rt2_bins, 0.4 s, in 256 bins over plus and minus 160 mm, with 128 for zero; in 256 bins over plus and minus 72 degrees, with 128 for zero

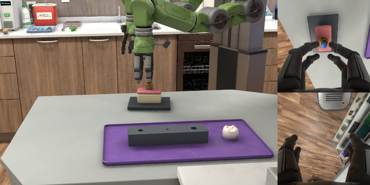R 357 -153 108, 0 0 -100, 0 100 0, 126, tips 18 -74 147, 18 74 147, -18 74 147, -18 -74 147. L 496 212 104, 0 0 -100, 59 81 0, 23, tips 19 20 146, 18 -19 147, -18 -19 146, -18 19 146. Base. Camera 1073 1292 449, -43 -85 -31, -89 46 -1

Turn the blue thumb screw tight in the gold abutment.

0 128 128 128 128 128 128 0 128 128 128 128 128 128 128 128 128 128 128 128 129 139 128 128 128 213 208 128 128 128 128 128 128 128 128 128 128 128 128 128 128 128
